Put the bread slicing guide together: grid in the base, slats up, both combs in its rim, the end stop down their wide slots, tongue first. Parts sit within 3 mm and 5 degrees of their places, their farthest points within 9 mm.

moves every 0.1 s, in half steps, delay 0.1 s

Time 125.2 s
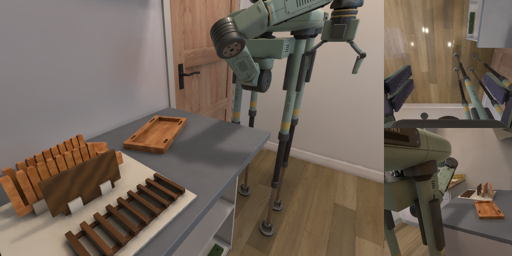C525 R612530416500600500421500561120e529504424

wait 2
B500502498
B500504496
B500506493
B500508491
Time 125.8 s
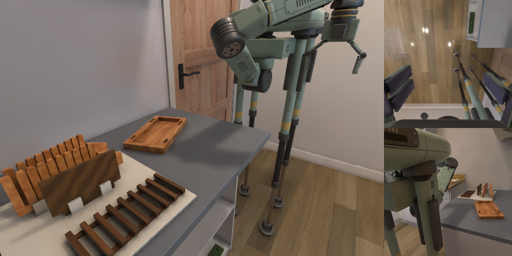C525 R612530416500600500421500562120e529504424

B500510489
B501511488
B501513486
B500515483
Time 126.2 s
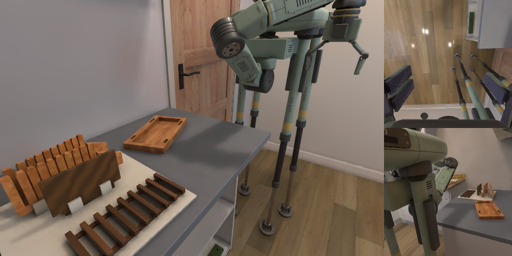C525 R611530413500600500423500564120e529504424

B500517481
B501519480
B501520478
B501522475
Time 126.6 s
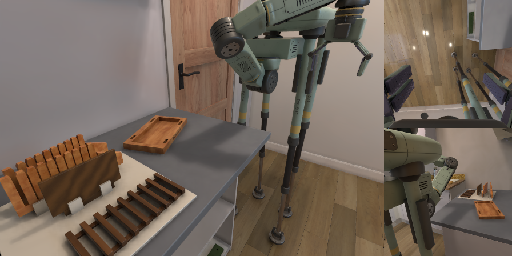C525 R610530408500600500427500569120e529504424

B501523474
B501525472
B501527471
B501529469
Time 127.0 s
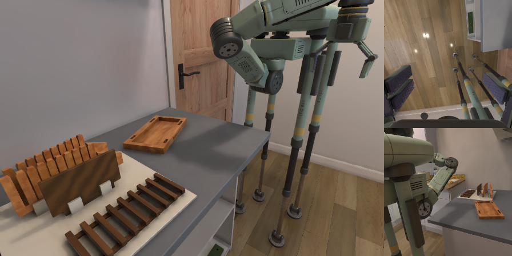C525 R608530402500600500433500574120e528504424

B501530467
B502531465
B502532464
B502534462
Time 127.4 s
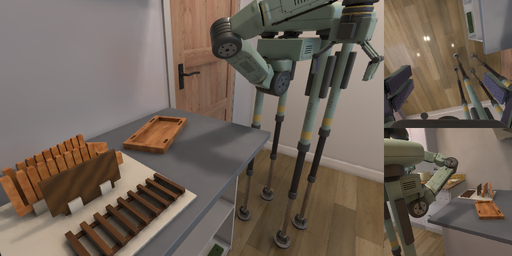C525 R605530394500600500441500581120e528504424

B502536461
B502537460
B502538458
B502538457
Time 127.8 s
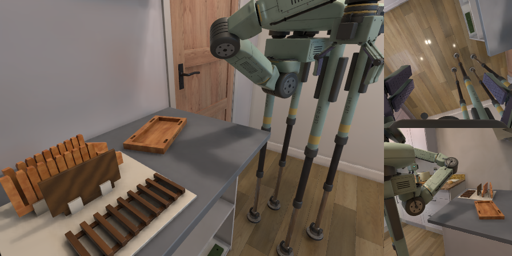C525 R600530385500600500451500587120e527504424

B502540456
B502540456
B503541455
B503542454
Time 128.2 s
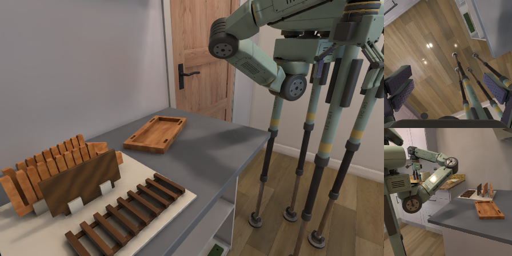C525 R594530376500600500464500593120e527504425

B503543452
B503545450
B502545451
B502544451
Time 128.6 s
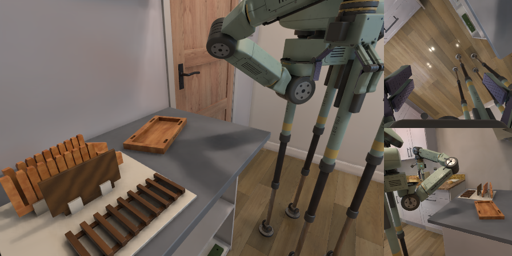C525 R585530367500600500478500597120e526504425

B503545450
B503546449
B503546450
B503546449
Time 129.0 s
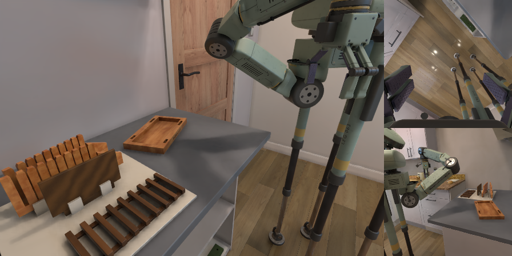C525 R575530359500600500493500600120e525504426

B503546449
B503547448
B503546449
B503546449
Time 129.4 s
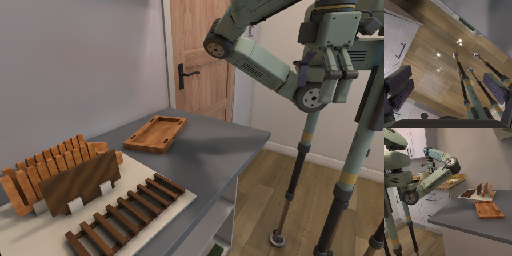C525 R563530353500600500508500600120e525504426

B503546449
B503547448
B503545450
B503545451
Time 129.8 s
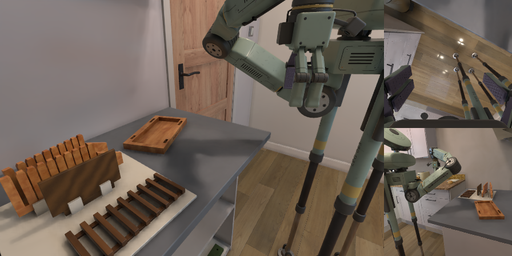C525 R551530348500600500524500597120e524504427

B503544451
B503544452
B502543452
B502543453
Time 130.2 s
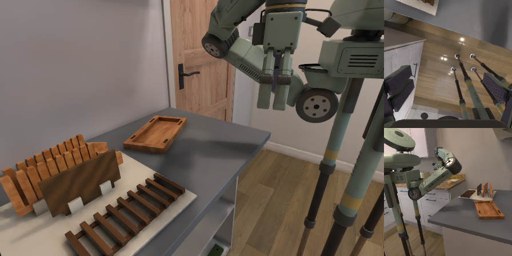C525 R538530346500600500538500592120e524504428

B503542453
B503542454
B502541455
B502540456
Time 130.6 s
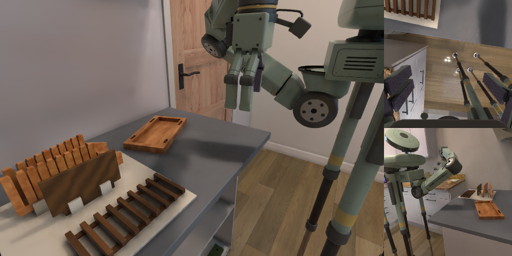C525 R526530346500600500551500586120e524504429

B502538458
B502537459
B502536460
B502535462
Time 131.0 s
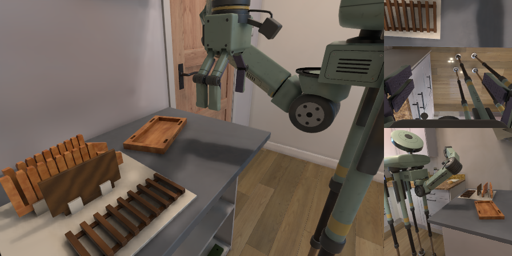C525 R516530347500600500561500579120e524504429

B502534462
B502533463
B501531466
B501529468
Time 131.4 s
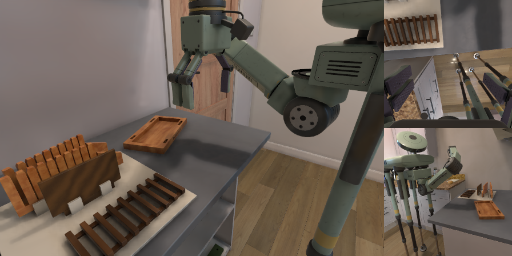C525 R506530349500600500570500571120e524504430

B501528469
B502526471
B501525472
B501523474
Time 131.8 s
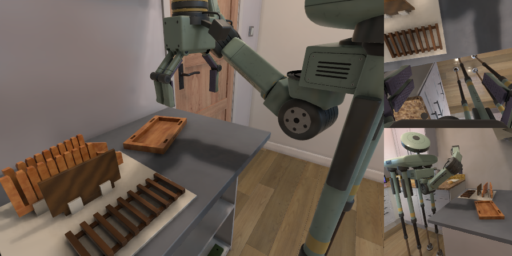C525 R499530351500600500576500565120e524504431

B501522476
B501520478
B500518480
B500516482
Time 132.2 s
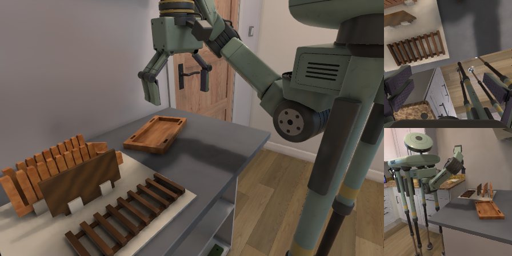C525 R494530354500600500581500559120e524504431

B501515484
B501513486
B500511488
B500509490
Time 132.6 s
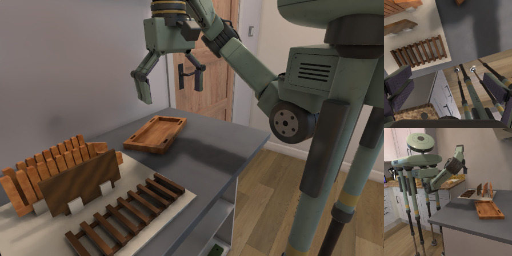C525 R490530356500600500583500555120e524504431

B500507492
B500505494
B500504496
hold
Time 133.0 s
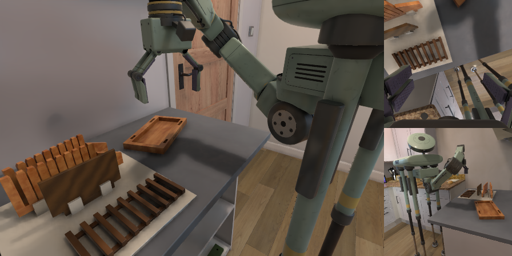C525 R489530356500600500585500553120e524504431

hold
hold
R496512495500500500463
R489526489
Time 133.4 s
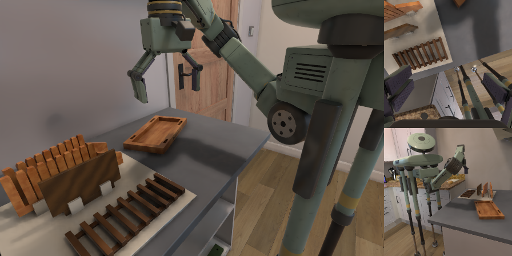C525 R488530356500600500585500553120e524504431

R479544480
R472560474
R466576469500498500500
R461586466500494500500
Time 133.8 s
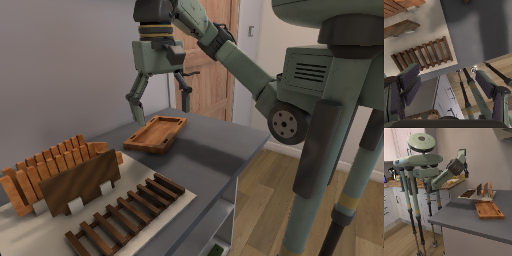C525 R484541352501600500585499553095e520507430

R460590464498484501500
R460588464498476501500
R459588463499472503500
R458588461499472503500
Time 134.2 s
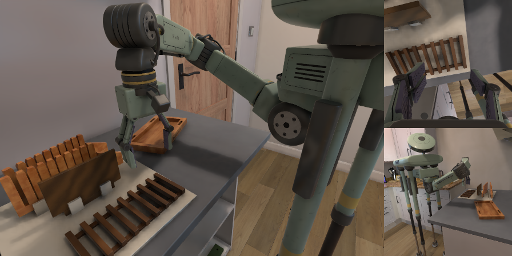C525 R475560344501600500577499564083e510514427

R458588461499472503500
R459586463500474500500
R464578465500484500500
R468568468499492503500
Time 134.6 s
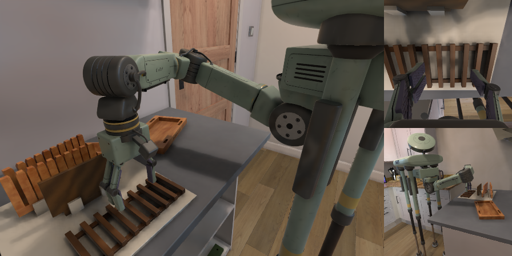C525 R466579336501600500563499578083e499524420

R477550479
R487532488
R492530497
hold
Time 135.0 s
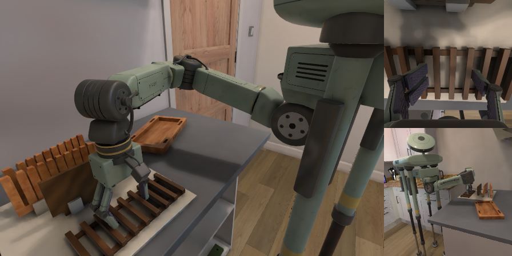C525 R463586332500600500562500579086e495529416

hold
R498510501499500498492
R501494504499500498490
R503484503501500497490
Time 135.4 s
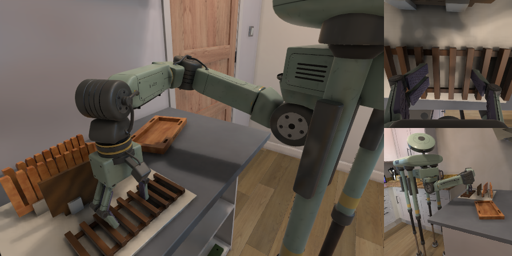C525 R463586332500600499562501579078e495529417

R507472501502502499495
R512478504
R508490503
hold
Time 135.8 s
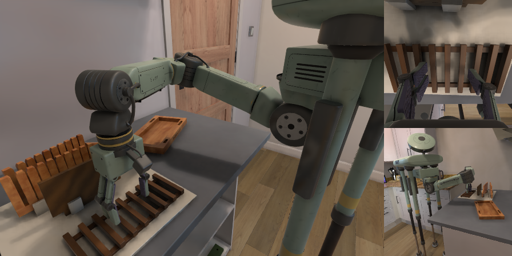C525 R464582333500600500562500578075e496527417

hold
hold
R499504498
R500508496
R500510496
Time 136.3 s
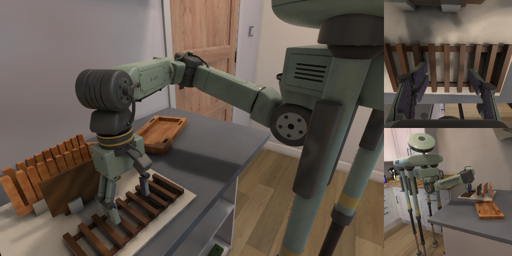C525 R464582333500600500562500578074e496526417

R500510500
R500512500
R500512500
R500512500
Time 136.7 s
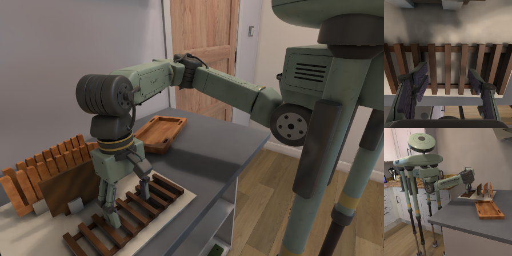C525 R464584332500600500562500578074e495527417

R500510500
R500512500
R500510500
hold
